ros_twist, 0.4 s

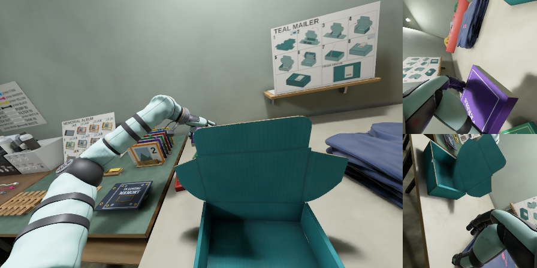R 448 -232 971, 14 -10 -98, 57 82 0, 48, tips 12 9 105, 18 69 105, 4 69 105. L 679 359 951, 38 18 -91, -53 85 -5, 81, tips 13 16 100, 18 -94 102, 3 -92 104. Base. Head 34 8. Camera 273 54 1202, 71 55 -44, 52 -83 -20

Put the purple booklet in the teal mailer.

right_twist: {linear: {x: -0.001, y: -0.002, z: 0.000}, angular: {x: 0.00, y: 0.00, z: 0.00}}
right_gripper: {position: 0.048}
right_thumb: {thumb_x: 0.000, thumb_y: 0.000, thumb_z: 0.000}
right_index: {index_x: 0.000, index_y: 0.000, index_z: 0.000}
right_middle: {middle_x: 0.000, middle_y: 0.000, middle_z: 0.000}
left_twist: {linear: {x: -0.001, y: 0.000, z: 0.002}, angular: {x: 0.00, y: -0.01, z: 0.00}}
left_gripper: {position: 0.081}
left_thumb: {thumb_x: 0.000, thumb_y: 0.000, thumb_z: 0.000}
left_index: {index_x: 0.000, index_y: 0.000, index_z: 0.000}
left_middle: {middle_x: 0.000, middle_y: 0.000, middle_z: 0.000}
cmd_vel: {linear: {x: -0.130, y: -0.173}, angular: {z: 0.583}}
head: {pan: 0.00, tilt: 0.00}
